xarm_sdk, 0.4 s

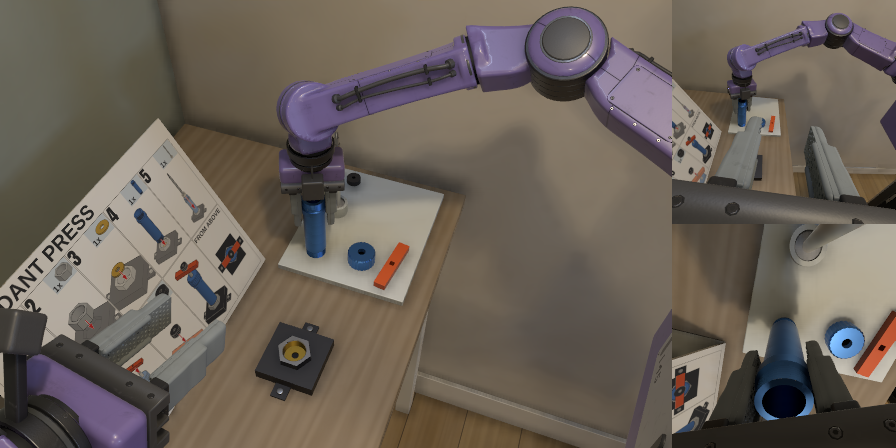R 631 -221 103, -1 0 -100, -85 -53 0, 41. L 495 198 440, 0 -95 -31, -100 0 0, 42. Base. Camera 256 383 871, 32 -58 -74, -88 -48 -1
right.set_servo_cartesian([630.7, -220.9, 102.8, 179.8, 0.3, -57.8])
right.set_gripper_position(375)
left.set_servo_cartesian([495.0, 197.7, 440.5, -179.9, -72.1, -90.1])
left.set_gripper_position(378)
base.move(0.0, 0.0, 0.0)

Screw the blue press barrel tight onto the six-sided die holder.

right.set_servo_cartesian([628.2, -214.8, 146.5, 179.8, 0.1, -54.2])
right.set_gripper_position(321)
left.set_servo_cartesian([495.0, 197.6, 440.3, -179.9, -72.1, -90.2])
